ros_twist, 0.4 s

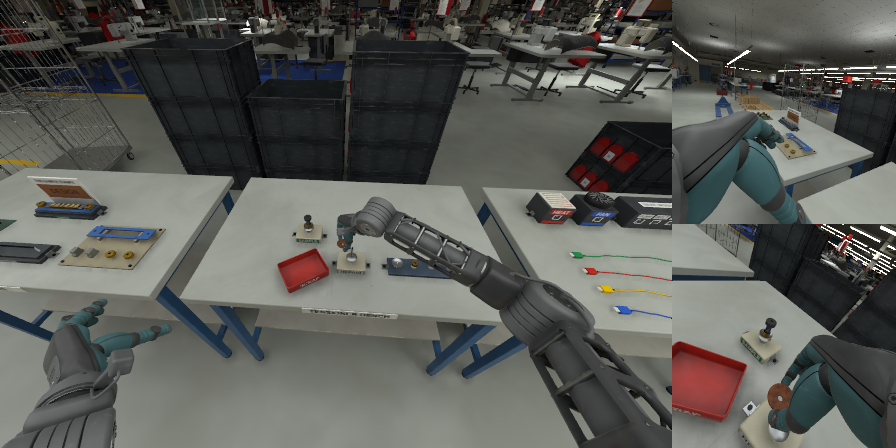R 678 -201 133, 0 14 -99, 100 -3 0, 20, tips 15 22 124, 15 71 125, 6 43 71, -10 41 63. L 509 258 290, 71 -19 -68, -51 -81 -30, 96, tips 15 12 123, 21 -106 124, 4 -106 125, -13 -107 122. Base. Head -19 45. Camera 237 -27 689, 67 -23 -71, -32 -95 0

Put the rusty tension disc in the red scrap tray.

right_twist: {linear: {x: 0.033, y: 0.215, z: -0.059}, angular: {x: 0.00, y: 0.01, z: 0.20}}
right_gripper: {position: 0.005}
right_thumb: {thumb_x: 0.000, thumb_y: 0.000, thumb_z: 0.000}
right_index: {index_x: 0.000, index_y: 0.000, index_z: 0.000}
right_middle: {middle_x: 0.000, middle_y: 0.000, middle_z: 0.000}
right_ring: {ring_x: 0.000, ring_y: 0.000, ring_z: 0.000}
left_twist: {linear: {x: 0.000, y: 0.000, z: 0.000}, angular: {x: 0.00, y: 0.00, z: 0.00}}
left_gripper: {position: 0.096}
left_thumb: {thumb_x: 0.000, thumb_y: 0.000, thumb_z: 0.000}
left_index: {index_x: 0.000, index_y: 0.000, index_z: 0.000}
left_middle: {middle_x: 0.000, middle_y: 0.000, middle_z: 0.000}
left_ring: {ring_x: 0.000, ring_y: 0.000, ring_z: 0.000}
cmd_vel: {linear: {x: 0.000, y: 0.000}, angular: {z: 0.000}}
head: {pan: 0.00, tilt: 0.00}
